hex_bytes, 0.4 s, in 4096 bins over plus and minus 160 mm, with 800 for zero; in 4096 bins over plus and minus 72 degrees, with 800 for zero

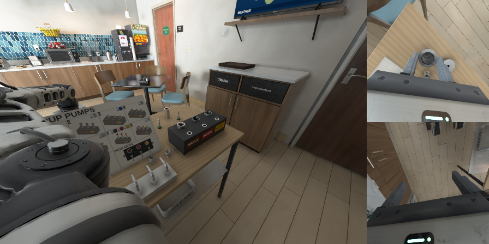R 373 33 -98, 0 100 0, -67 0 74, 110. L -550 369 516, -24 97 9, 35 0 94, 43. Base. Head 48 32. Camera 478, 0 54 84, 100 0 0

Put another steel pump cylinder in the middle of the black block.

8008008008008008000008C78284727FF800807B3F800800800800800
